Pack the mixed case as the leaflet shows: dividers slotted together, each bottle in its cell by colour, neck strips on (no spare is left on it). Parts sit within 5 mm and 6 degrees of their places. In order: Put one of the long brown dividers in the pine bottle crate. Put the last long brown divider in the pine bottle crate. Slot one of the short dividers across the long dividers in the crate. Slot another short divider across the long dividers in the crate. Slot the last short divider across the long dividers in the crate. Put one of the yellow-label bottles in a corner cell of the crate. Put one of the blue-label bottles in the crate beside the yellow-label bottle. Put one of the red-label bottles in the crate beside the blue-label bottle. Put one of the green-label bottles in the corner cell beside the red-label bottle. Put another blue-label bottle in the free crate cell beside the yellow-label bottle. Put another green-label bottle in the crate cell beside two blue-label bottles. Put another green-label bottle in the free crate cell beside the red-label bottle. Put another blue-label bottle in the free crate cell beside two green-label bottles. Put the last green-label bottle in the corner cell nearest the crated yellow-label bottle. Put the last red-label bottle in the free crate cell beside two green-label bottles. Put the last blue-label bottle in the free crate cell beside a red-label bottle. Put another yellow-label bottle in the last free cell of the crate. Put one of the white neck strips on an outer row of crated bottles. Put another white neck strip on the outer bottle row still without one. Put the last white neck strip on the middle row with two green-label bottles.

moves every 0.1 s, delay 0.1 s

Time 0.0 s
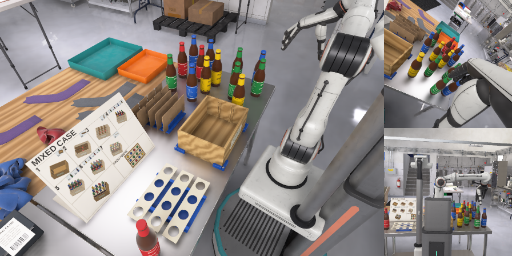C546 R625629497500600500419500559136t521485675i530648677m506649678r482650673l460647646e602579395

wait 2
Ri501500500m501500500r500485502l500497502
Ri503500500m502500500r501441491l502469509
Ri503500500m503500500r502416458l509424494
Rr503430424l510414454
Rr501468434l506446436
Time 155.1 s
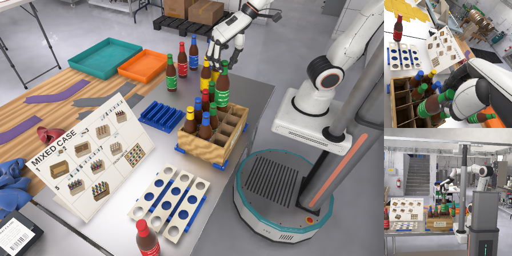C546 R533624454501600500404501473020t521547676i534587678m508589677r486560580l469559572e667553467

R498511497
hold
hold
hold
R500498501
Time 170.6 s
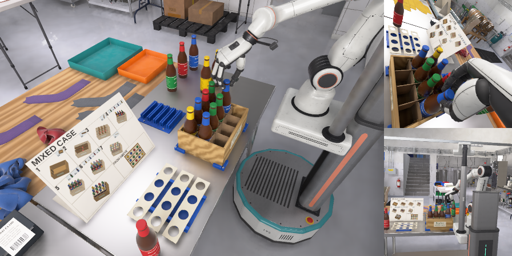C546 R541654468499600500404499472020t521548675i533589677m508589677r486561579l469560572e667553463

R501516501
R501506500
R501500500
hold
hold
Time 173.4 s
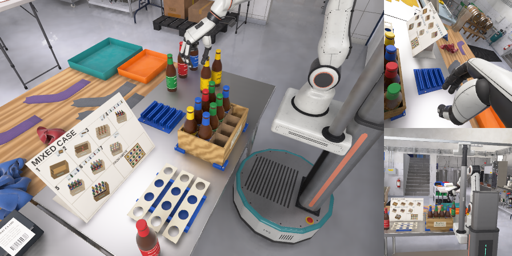C546 R506647506500600500404500472041t521535676i534598678m509597678r486557594l469556585e626551476

R465501539
R466501539
R465501540
R465500539501500501500
R465500539
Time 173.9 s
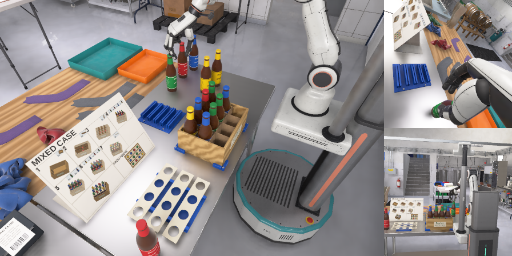C546 R486648528501600500404501472041t521535676i534598678m509597678r486557594l469556585e604561490

R469500535
R475500527500501501500
R485499517
R494499507
hold
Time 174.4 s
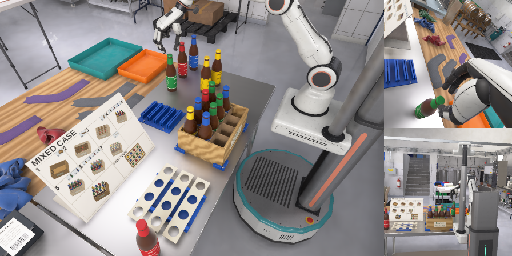C546 R472648543501600499404501472041t521535676i534598678m509597678r486557594l469556585e588577502

R501498499501500501500
hold
hold
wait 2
R502498499
hold
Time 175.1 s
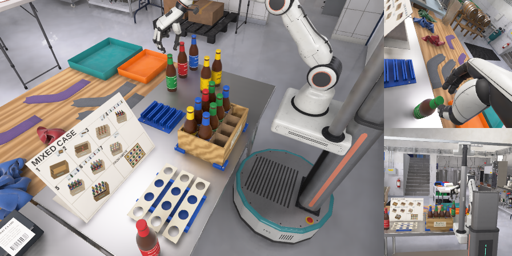C546 R472648543501600500404501472041t521535676i534598678m509597678r486557594l469556585e589576502

hold
R501499499
hold
R501501500
R502509501
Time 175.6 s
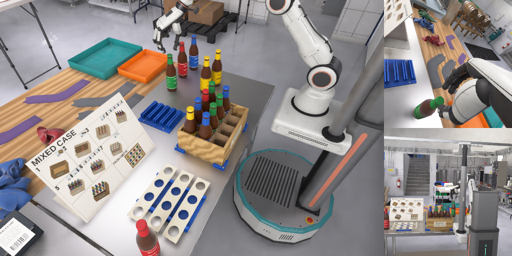C546 R472648543500600500404501472041t521535676i534598678m509597678r486557594l469556585e589576502

R503518501t500502500i500496500m500497500
R502523500t500503500i500497500m500499500
R501524500t501511498i499494499m499495499r500500497l501500498
R501522500t499500500i500498500m500499500r500499500l501500500
R502518500t500506499i499495499m500496499r500500498l501500499
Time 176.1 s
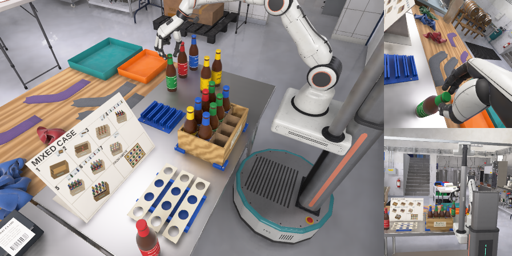C546 R472659543501600500404501472030t522542676i533593678m509594677r486557592l470556584e588577503

R502510500t499497501i500501500m500500501r500500502l500500501
hold
Rt500497501r500500501
R501498499t500501500i500498500m500497500
Rt500505500i500496500m500494499
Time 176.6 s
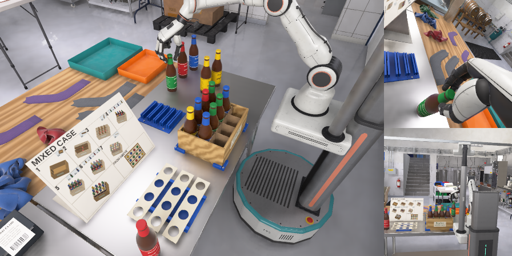C546 R472663543501600500404501472033t521540677i533593678m509593678r486557594l469556585e587578503

Ri500496500m500494500
Rt500504500i500496500m500499500
Rt500499500i500496500
Rt500501500i501500500m500498499
Rt501512496i499495498m500492497r500500498l501500498
Rt502523493i498491497m500488496r500500496l501501496
Rt502524493i498490497m499488496r500500496
